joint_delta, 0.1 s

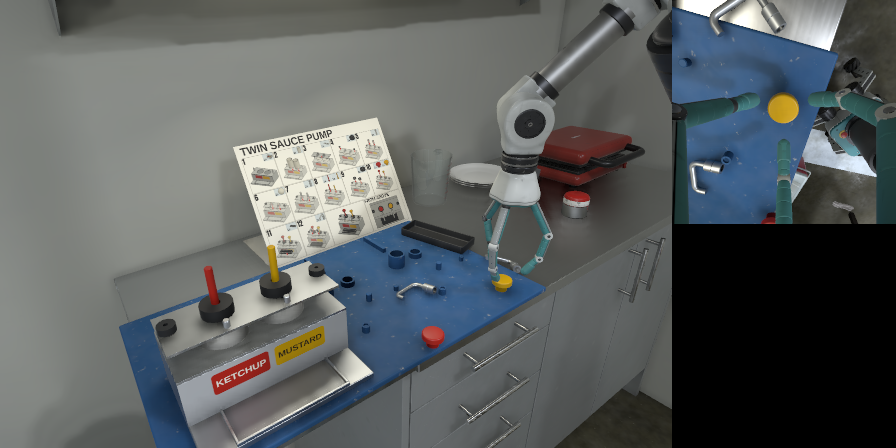R joints 54 134 -104 126 -92 43 63, 65 -520 62, 0 0 -100, -29 96 0, 59, tips 0 -36 200, 31 18 199, -31 18 199. Torso joints 498. Base. Camera 381 203 525, 1 -90 -43, -100 2 -6

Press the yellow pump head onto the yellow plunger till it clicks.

R500497498499497498503501t500500500i500500500m500500500 B500500500
